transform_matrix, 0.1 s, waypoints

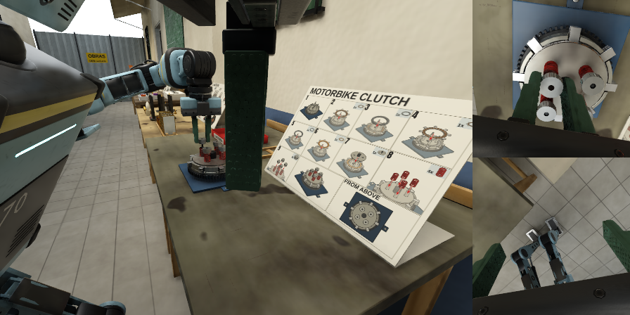R 398 -338 253, 0 0 -100, -35 -94 0, 110. L 430 263 112, -1 0 -100, 99 11 -1, 24. Base. Camera 389 -398 307, 21 91 -36, 98 -22 1
right matrix: 0.935 -0.354 0.000 0.398 -0.354 -0.935 0.000 -0.338 0.001 0.000 -1.000 0.253; gripper: 0.110
left matrix: -0.109 0.994 -0.009 0.430 0.994 0.109 0.002 0.263 0.003 -0.008 -1.000 0.112; gripper: 0.024
base: 0.000 0.000 0.000

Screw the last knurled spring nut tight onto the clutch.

right matrix: 0.938 -0.348 0.001 0.398 -0.348 -0.938 0.003 -0.338 0.000 -0.003 -1.000 0.253
left matrix: -0.108 0.994 -0.009 0.431 0.994 0.108 0.002 0.264 0.003 -0.009 -1.000 0.109; gripper: 0.010
base: -0.001 0.000 0.000
